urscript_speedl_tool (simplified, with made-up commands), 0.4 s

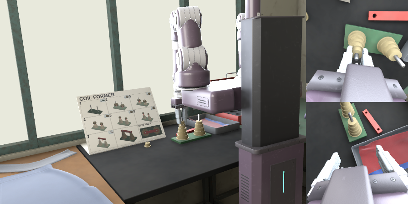R 355 312 1440, -64 73 -22, -30 2 95, 93. L 124 354 1337, 0 100 1, 88 0 48, 25. Base. Camera 460, -1 18 98, 100 7 0

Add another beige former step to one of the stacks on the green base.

right: speedl(in_tool([0.000, 0.000, 0.000, 0.00, 0.00, 0.00]), a=5)
right: rq_move(4)
left: speedl(in_tool([0.000, 0.001, 0.003, 0.00, -0.01, -0.02]), a=5)
left: rq_move(160)
set_base([0.000, 0.000, 0.000])
